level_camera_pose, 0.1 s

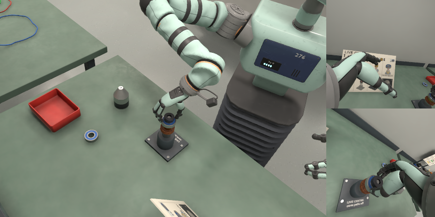R 73 650 534, 2 100 -1, -99 2 -16, 38, tips 13 14 104, 20 65 106, 5 64 105. L 353 457 301, -74 55 39, 51 8 86, 81, tips 13 10 103, 18 -89 104, 3 -89 105. Base. Camera 806, 6 75 66, 100 -8 0
R518663383502600499401502484038t500500500i500500500m500500500 L588614325426555539551508586081t500500500i500500500m500500500 B500500500

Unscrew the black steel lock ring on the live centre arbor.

R518663383501600501401500513039t500501500m500501500
